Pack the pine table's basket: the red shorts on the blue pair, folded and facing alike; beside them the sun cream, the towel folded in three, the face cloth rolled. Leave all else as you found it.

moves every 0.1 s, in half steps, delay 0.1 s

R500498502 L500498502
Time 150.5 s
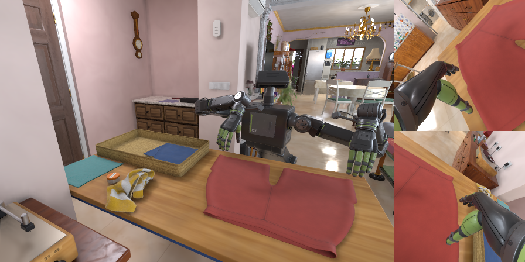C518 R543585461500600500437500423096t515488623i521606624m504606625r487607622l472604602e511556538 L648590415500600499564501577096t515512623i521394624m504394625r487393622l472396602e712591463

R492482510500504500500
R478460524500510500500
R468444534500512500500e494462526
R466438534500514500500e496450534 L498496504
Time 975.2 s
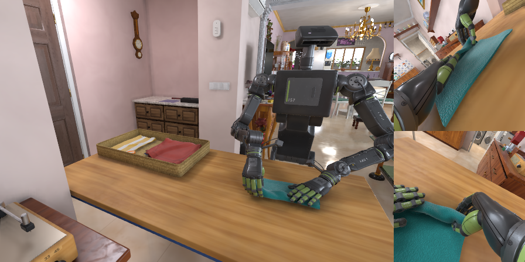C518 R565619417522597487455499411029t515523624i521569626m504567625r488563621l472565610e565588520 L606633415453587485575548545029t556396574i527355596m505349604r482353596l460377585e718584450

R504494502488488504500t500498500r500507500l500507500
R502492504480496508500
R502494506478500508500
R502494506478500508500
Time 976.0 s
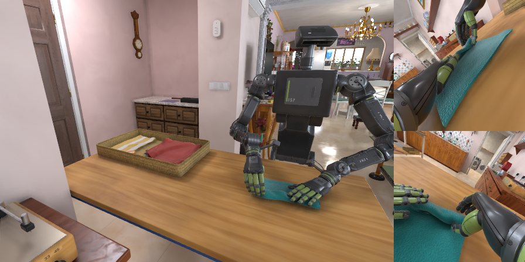C518 R566617417514592464465471411038t515520625i521573626m504574626r488574622l472576610e566592531 L605633415453587485575548545029t556396574i527355596m505349604r482353596l460377585e718584450

R502496508476500508500
R504494508476500508500
R504496506474500510500
R504496506476500508500
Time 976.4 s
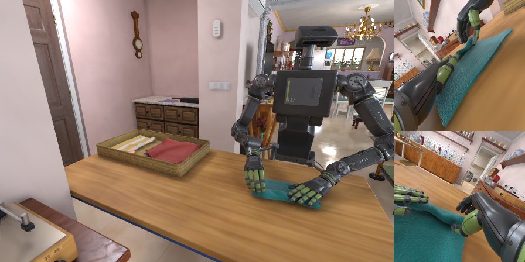C518 R566616417507586449468453418038t515520625i521573626m504574626r488574622l472576610e570595538 L605633415453587485575548545029t556396574i527355596m505349604r482353596l460377585e718584450

R504498506486500504500
hold
hold
hold
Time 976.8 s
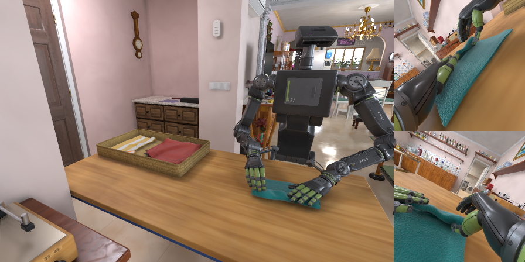C518 R566615418504579439470443423038t515520625i521573626m504574626r488574622l472576610e574597542 L606633416453587485575548545029t556396574i527355596m505349604r482353596l460377585e718584450

hold
R500496500
R498496500
hold
hold
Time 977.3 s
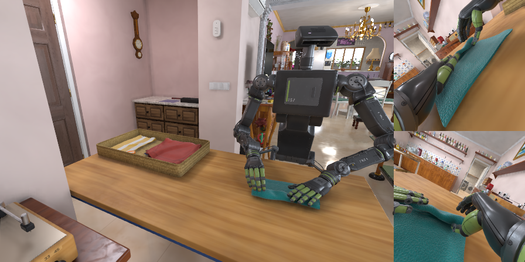C518 R566615418504579439470443423038t515520625i521573626m504574626r488574622l472576610e573597541 L605633415453587485575548545029t556396574i527355596m505349604r482353596l460377585e718584450

hold
R500498498 L498498498
R498496494 L498498496498498502500
R496496492 L496498494
R496496492 L496500496
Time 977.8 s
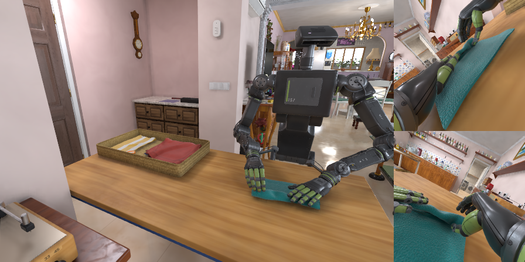C518 R566615417504580439470443423038t515520625i521573626m504574626r488574622l472576610e573597541 L605633415453587484575549545029t556396574i527355596m505349604r482353596l460377585e717584451

R498496494 L496498496
R498496494 L496498496
R498498494 L496498494
R498498494 L498498494
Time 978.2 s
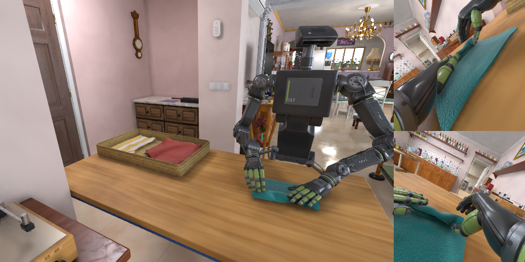C518 R565615415504580439470443423038t515520625i521573626m504574626r488574622l472576610e572597539 L604633413453587484575549545029t556396574i527355596m505349604r482353596l460377585e716584450

R496496494 L498500494
R496496494 L496500496
R498498494 L496498496
R498498494 L496498496
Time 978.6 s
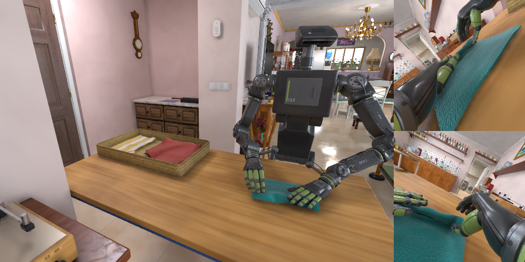C518 R564615413504579439470443423038t515520625i521573626m504574626r488574622l472576610e572596537 L603633412453587484575549545029t556396574i527355596m505349604r482353596l460377585e715584449

L498498496
hold
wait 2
R500500504t500507500i500494500m500495500r500495500l500497500 L500498504i500499499r500499499l500500499
R502502504
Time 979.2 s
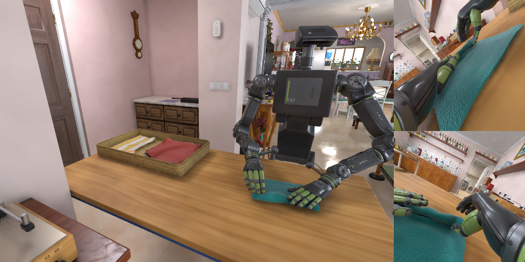C518 R564615412504579439470443423038t515520625i521573626m504574626r488574622l472576610e571596536 L603633411453587484575549545029t556396574i527355596m505349604r482353596l460377585e714584449

R502502504498500502500m500494500r500495500l500496500
R502502504t500504499i500497499m500499499r500493500l500492500 Ll500500501
R502502506500500500500t500501500i500499500m500498500r500498500l500497500 Ll500500501
R504502506502500498500
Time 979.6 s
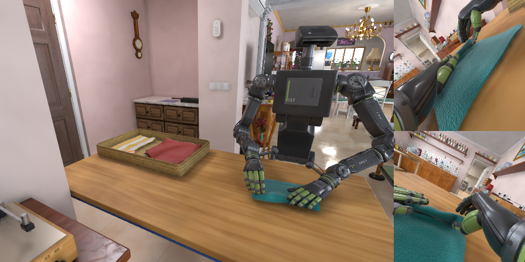C518 R564616413503579439471442424025t515527625i521567625m504568625r488567622l472570610e572596537 L603634411453587484575549545030t556396574i527354595m505349604r482353595l460377584e714584449

R504502506t500499500r500502500 Ll500500499
R504502508504500498500 L500498502l500500499
R504500510506500498500 L502498504
R504498510508500498500 L504498506l500500501
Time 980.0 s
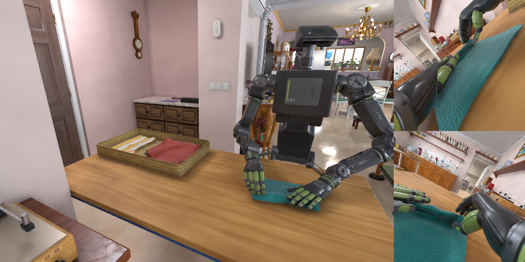C518 R565617414504580440470444423024t515527624i521567626m504567626r488567622l472569610e572596538 L603634411453587484575549545030t556396574i527354595m505349604r482353595l460377585e714584449

R504498510508500498500 L504496508
R504496510506500498500 L504496508l500500501
R504496510508500496500 L504498506l500500499
R504498510508500496500 L504498506
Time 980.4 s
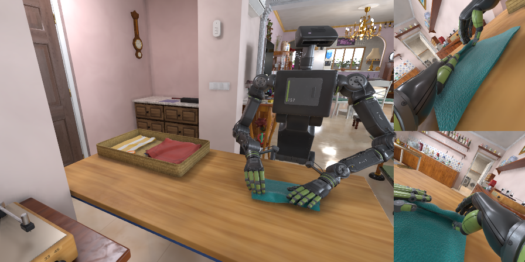C518 R566617416506583445469449420025t515527624i521566626m504567626r488567622l472569610e571596538 L603633412453587484574549545030t556396574i527354595m505349604r482353595l460377585e715584450

Ll500500499
R502498504 Ll500500499
Ll500499499
Ll500499499
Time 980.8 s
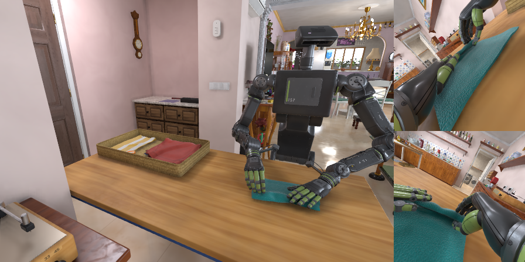C518 R566617417507585448468452418025t515527624i521566626m504567626r488567622l472569610e570596538 L604633413453587484575549545030t556396574i527354595m505349604r482353595l461379588e716584450

R500496502502500500500 Ll500500499
R502496506508500498500 L504498504l499500499
R504494510514500494500 L506498506500502498500
R504494512518502492500e480488488 L506498508
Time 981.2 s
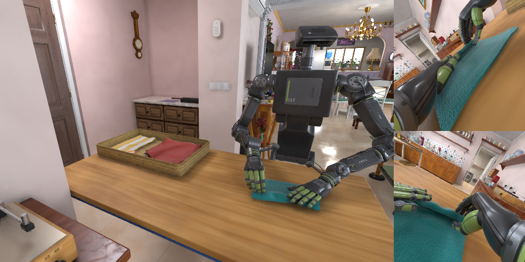C518 R566617418508587451467456416025t515527624i521566626m504567626r488567622l472569610e570595538 L604633413453587484575549545030t556396574i527354595m505349604r482353595l461379587e716584450

R504494510518502494500e480488486 L506496508i500499499l500499499
R504496510518500494500e484490484 L506496510
R506494510516500492500 L504496510
R506494510516500494500 L504496508
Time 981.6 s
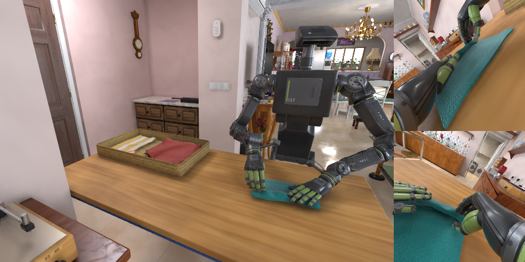C518 R567616420513592463465470412025t515527624i521566626m504567626r488567622l472569610e566593536 L605633415453587485575548545030t556396574i527354594m505349604r482352595l460378586e718584450

R504494510516500494500 L506496508
R504494510514498494500 L506496510
R504496510514498496500 L506498510
R504496510514500496500 L506498510
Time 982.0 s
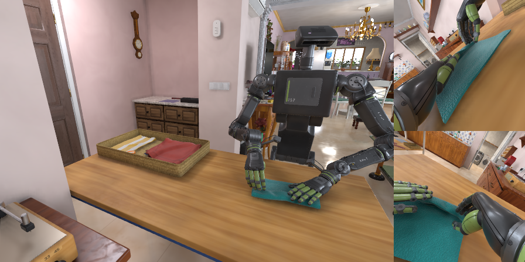C518 R569616423518595474464481409025t515527624i521566626m504567626r488567622l472569610e564592533 L606633417453587485575548545030t556396574i527354594m505349604r482352595l460378586e719584451

R504496508512500496500 L506496508
R502496506506500496500
hold
R500498502
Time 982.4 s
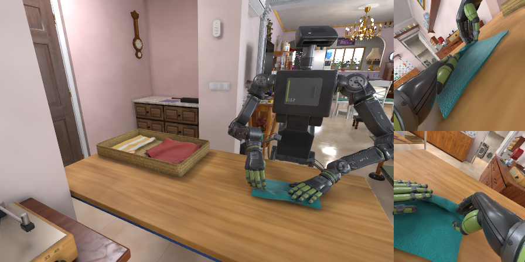C518 R569615424520596480463489408025t515527624i521566626m504567626r488567622l472569610e563590531 L607632418453587485575548545030t556396574i527354594m505349604r482352595l460378586e720584452

hold
Rt500494500i500506500m500506500r500506500l500506500 L500498502
R502494500494496504500t500487500i500513500m500513500r500511500l500512500
R502488500488494506500r500511500
R500486502484492506500r500507500
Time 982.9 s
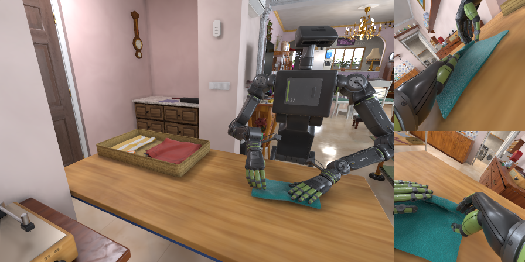C518 R569615424519596478465485407041t515519624i521575626m504575626r488575622l472578610e563591531 L607632418453587485575548545030t556396574i527354594m505349604r482352595l460378586e720584452

R500486498486492504500
R496492488496494502500
R492496478506498498500 L500498502
R490496472510500496500
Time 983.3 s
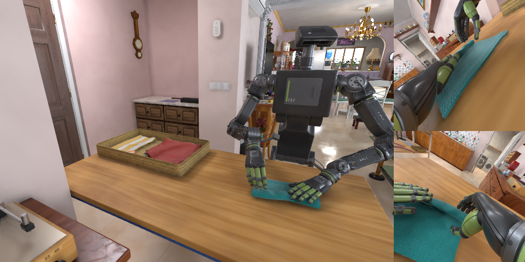C518 R568613422518595473470479407050t515514624i521579626m504580626r487579622l472581610e562590533 L607632418453587485575548545030t556396574i527354594m505349604r482352595l460378586e720584452

R492498474512500496500
R494504480518500494500
R494510486524500494500
R494514488524502492500
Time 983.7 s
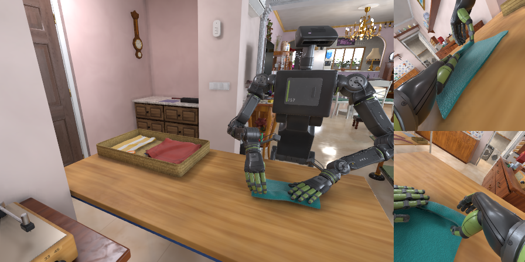C518 R567614417522596485469492405051t515514624i521579626m504580626r487579622l472581610e561587523 L607632418453587485575548545030t556396574i527354594m505349604r482352595l460378586e720584452

R496514488524502492500
R498512492516500496500
R500508498
R500508504502500500500
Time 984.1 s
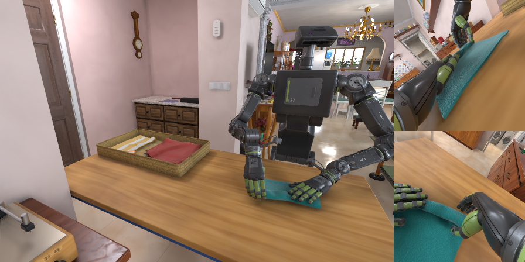C518 R566617415526597499469507405051t515514624i521579626m504580626r487579622l472581610e561582514 L607633418453587485575548545030t556396574i527354594m505349604r482352595l460378586e720584452

R500506504
hold
hold
hold
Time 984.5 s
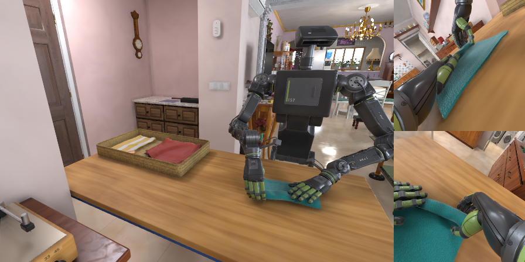C518 R566619415526596499469508405051t515514624i521579626m504580626r487579622l472581610e561583514 L607632418453587485575548545030t556396574i527354594m505349604r482352595l460378586e720584452

R500496500508500496500t500506500i500495500m500495500r500495500l500497500
R500494500518500494500
R500492498522500492500i500494500m500494500r500495500l500497500
R500494500520500492500i500498500m500499500r500494500l500493500
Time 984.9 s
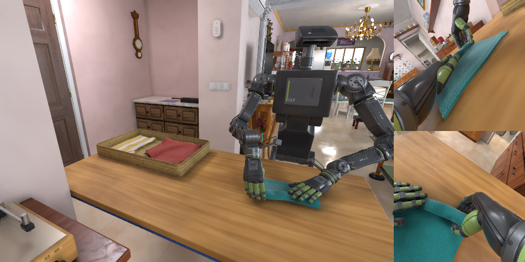C518 R566618415529595507470517406042t515519624i521575626m504575626r488575622l472579610e561581511 L607632418453587485575548545030t556396574i527354594m505349604r482352595l460378586e720584452

R498494498512500496500t500507499i500496499m500498499r500494500l500493500
R496498496t500501500r500494500l500493499
R498498498494500502500t500505499i500495499m500497499
R500500504486500504500t500505499i500496500m500497500r500497500l501497500
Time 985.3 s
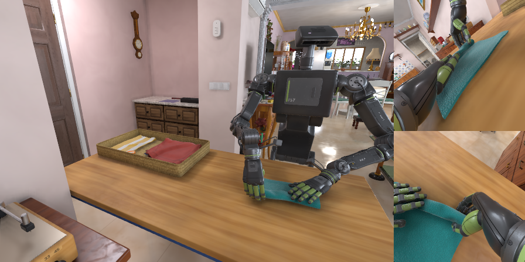C518 R566618414532594514470524408034t515523624i521571625m504573625r488568622l472571609e561577506 L607632418453587485575548545030t556396574i527354594m505349604r482352595l460378586e720584452

R500502506482500506500t500504499
R502502504482500506500t500501500r500498500l500498500
R502500504488500504500t500499501m500498500r500498500l500497500
Rt500498501r500498500
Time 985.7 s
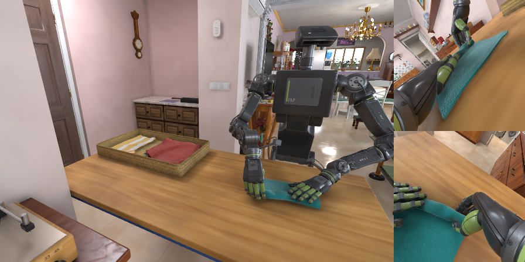C518 R566619415528596503469512405028t515526623i521568625m504570625r488566622l472568609e561581511 L607632418453587485575548545030t556396574i527354594m505349604r482352595l460378586e720584452

Rr500498500
Rr500498500l500499500
R502498502498500500500i500499500m500499500l500499500 Li500499499r500499499
R502496506490500502500t500501500 L502498504
R502496510482500506500t500502500i500498500l500499500 L502498506
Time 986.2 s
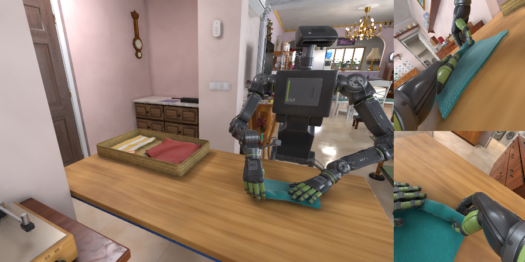C518 R566619415528596501469510405028t515525624i521567625m504569625r488563622l472566609e561582513 L607632418453587485575548545030t556396574i527354593m505349604r482352594l460378586e720584452

R504496512478500508500m500499500 L504496506
R504496512476502508500r500499500l500499500 L504496506500498500500r500499499
R504496512476502506500t500501500i500499500m500499500l500499500 L504498506
R504496510476500506500t500501500i500499500m500499500r500498500l500499500 L502498508
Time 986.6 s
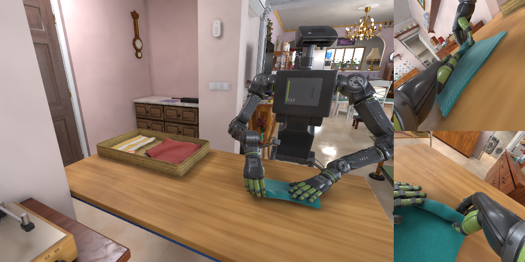C518 R566618416523596487469494405025t515527624i521566625m504567625r488563622l472565609e562586521 L608632418453587485575548545030t556396574i527353593m505349604r482352594l460378586e721585453

R504496510476498508500l500499500 L502498506
R504496510476500508500t500502500i500499500m500499500l500499500 L504498506
R504498510476500508500m500499500l500499500 L504498508
R504498510476500508500i500499500m500499500r500499500l500499500 L504496508
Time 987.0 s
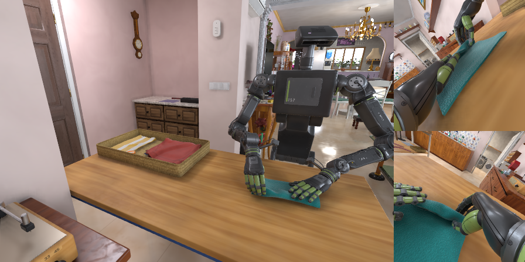C518 R567617417517594469470476408023t516528624i521565625m504566625r488561622l472563609e563591530 L608632420453587485575548545030t556396574i527353593m505349604r482351593l460378586e721585454

R504498512472500508500t500501500i500498500m500498500l500499500 L504496508
R504498514468500510500r500499500l500499500 L506498508
R506498514466500510500t500501500r500499500l500499500 L506498510
R506500514468500510500t500502500i500499500r500498500l500498500 L504496508
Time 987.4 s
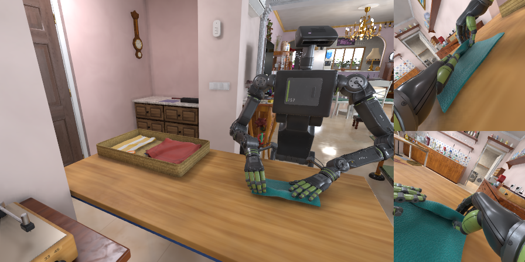C518 R567617419511586451472455415020t516529624i521563625m504565625r488560622l472562609e567594539 L609632421453587484575548545030t556396574i527353593m505349604r482351593l460378586e723585455

Rm500499500
R502498502494500502500t499500500 L502498502
Rr500499500
Rl500499500
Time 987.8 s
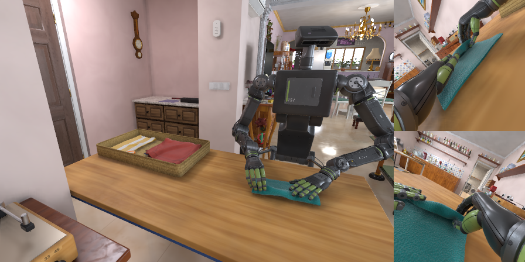C518 R568617420507579439475442423017t516531624i521562625m504564625r488558622l472560609e572597544 L610632422453587484575548545030t556396574i527353593m505349604r482351593l460378586e723585455

hold
Rt500499500 L500488500
L498476496
L490476492500494500500
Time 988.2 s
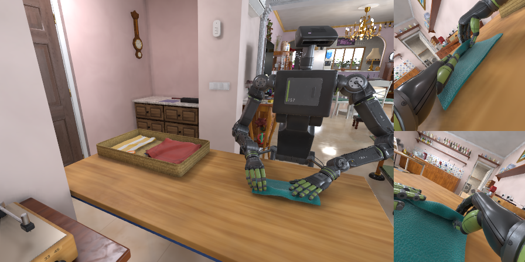C518 R568617420507579439475442423018t515530624i521562625m504563625r488558622l472559609e572597544 L610631422453587485575548545030t556396574i527353593m505349604r482351593l460378586e723585455

L484486490500488500500
L482494492500484500500
L482494490498482500500
L482494490498482500500
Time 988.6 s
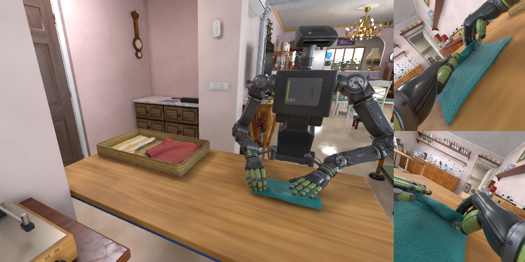C518 R568617420507579439475442423019t515529624i521562625m504563625r488558622l472559609e572597544 L607628420455587481571548551030t556396574i527353593m505349604r482351593l460378586e720587456

L482496490500482500500
L488496492500486500500
hold
L500498502
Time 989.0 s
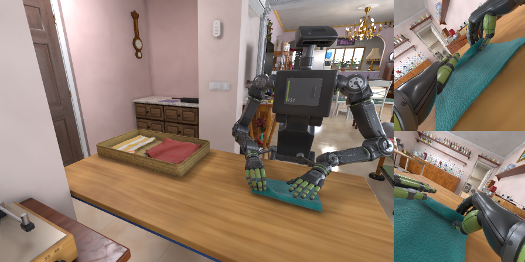C518 R568617420507579439475442423019t515529624i521562625m504563625r488558622l472559609e572597544 L603627417457587476564548560030t556396574i527353593m505349604r482351593l460378586e714592461

hold
hold
L496502490
L490506472
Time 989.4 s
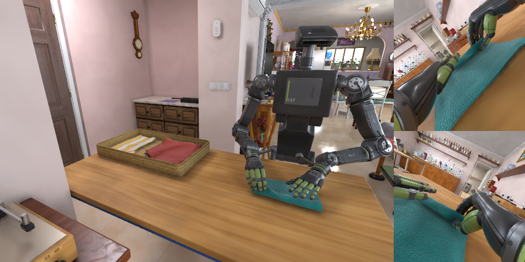C518 R568617420507579439475442423019t515529624i521562625m504563625r488558622l472559609e572597544 L603627417457587475564548560030t556396574i527353593m505349604r482351593l460378586e714592461

L488510464
L488510462
L492512476
L496516492
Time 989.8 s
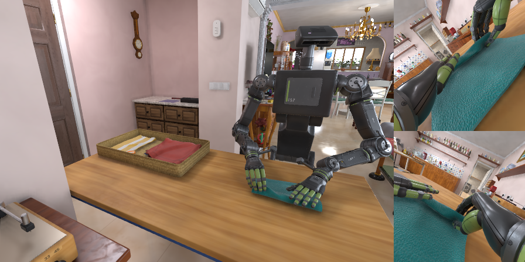C518 R568617420507579439475442423019t515529624i521562625m504563625r488558622l472559609e572597544 L600630409458587475564548560030t556396574i527353593m505349604r482351593l460378586e710591458

L500518502
L502518502
L504512506
L506502512
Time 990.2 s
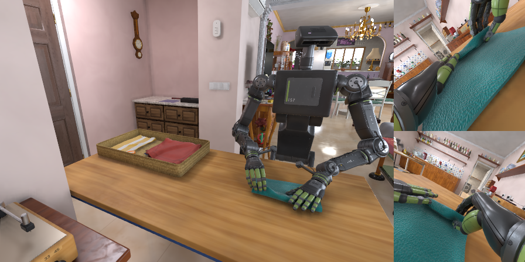C518 R568617420507579439475442423019t515529624i521562625m504563625r488558622l472559609e572597544 L600634408458587475564548560030t556396574i527353593m505349604r482351593l460378586e708592459

L506496518
L508496518
L508496518
L508496518
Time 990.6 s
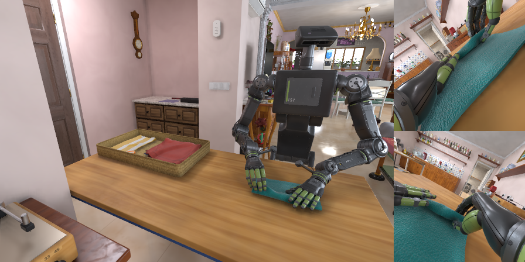C518 R568617420507579439475442423019t515529624i521562625m504563625r488558622l472559609e572597544 L601634412457587475564548560030t556396574i527353593m505349604r482351593l460378586e709593461

L508496520
L508496518
L508496518
L506496518e510500506
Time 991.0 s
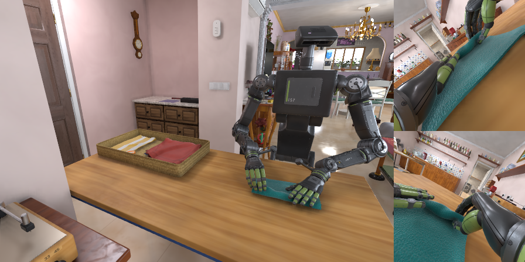C518 R568617420507579439475442423019t515529624i521562625m504563625r488558622l472559609e572597544 L603634416457587475564548560030t556396574i527353593m505349604r482351593l460378586e712594464

L506496518e510500506
L506496518e510502508
L506496514e506502508
Le504500502
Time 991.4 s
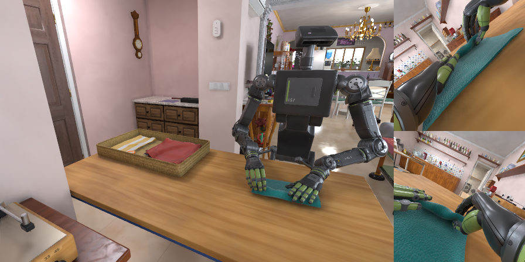C518 R568617420507579439475442423019t515529624i521562625m504563625r488558622l472559609e572597544 L604633419457587475564548560030t556396574i527353593m505349604r482351593l460378586e714594466

hold
hold
R502496506508500498500 L502500504
R504494510518500494500t500499500i500501500m500501500r500502500l500502500 L502498506
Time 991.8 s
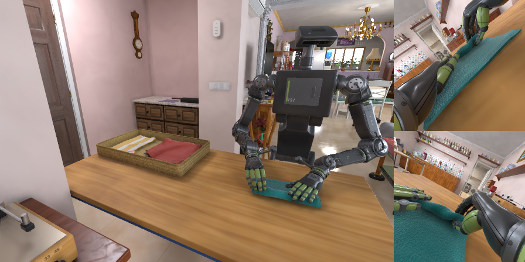C518 R568617420507579439474443422019t515529624i521562625m504563625r488558622l472559609e572597544 L604633420457587475564548560030t556396574i527353593m505349604r482351593l460378586e714594466

R504492510522500492500t500496501i500505501m500504501r500508500l500508500 L502498508498500502500
R504494510524500492500t500494500i500508500m500507500r500512500l500511500 L504498508
R504494512522500494500t500494500i500508500m500507500r500512500l501511500 L504498510
R504494512520500494500r500507500l501508500 L504496510
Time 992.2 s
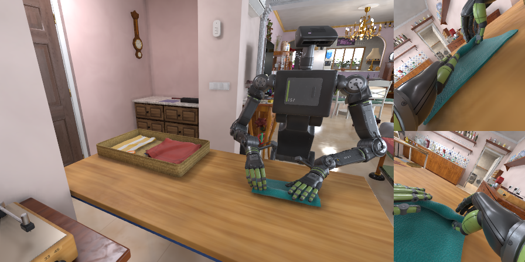C518 R569616422512587453472458414028t515525624i521568625m504568625r488567622l472568609e568595542 L605633421457587474564549559030t556396574i527353593m505349604r482351593l460378586e715595468

R506492512520500494500 L504496512
R506492512520498494500 L506496512
R504494512518498494500 L506498514
R504492512518500494500 L506498514
